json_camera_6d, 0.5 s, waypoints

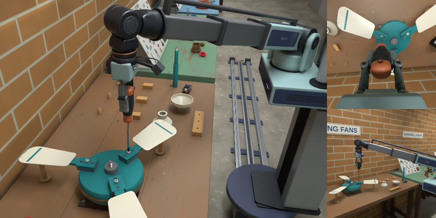R -103 -17 841, -2 84 54, -23 52 -82, 34. Base. Camera 1601, 2 -84 -54
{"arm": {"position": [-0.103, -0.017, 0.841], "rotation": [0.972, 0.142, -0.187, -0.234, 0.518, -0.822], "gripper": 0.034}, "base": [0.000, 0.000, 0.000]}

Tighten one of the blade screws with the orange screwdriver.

{"arm": {"position": [-0.106, -0.019, 0.842], "rotation": [0.539, -0.447, 0.714, 0.842, 0.306, -0.444], "gripper": 0.025}, "base": [0.000, 0.000, 0.000]}
